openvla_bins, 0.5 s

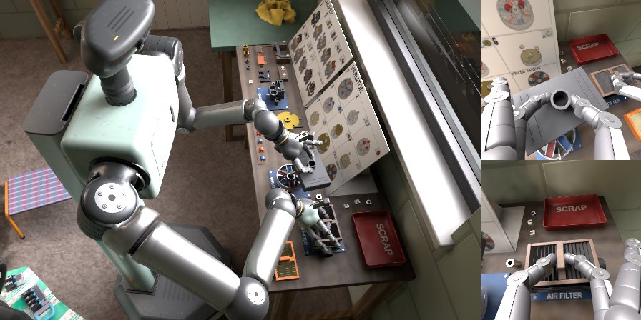R 276 196 1246, 72 33 61, 11 82 -57, 6, tips 0 -13 144, 23 98 133, 0 11 146, -23 98 133. L 237 16 1297, 67 56 49, -25 79 -56, 22, tips 0 20 144, 23 -87 141, 0 -19 146, -23 -87 141. Base. Camera 1231, 0 -58 -82

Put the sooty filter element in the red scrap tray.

206 129 125 128 128 128 0 128 133 125 128 124 132 128 121 124 128 124 132 128 128 128 128 128 128 15 128 129 129 128 129 128 128 129 127 128 129 128 128 128 128
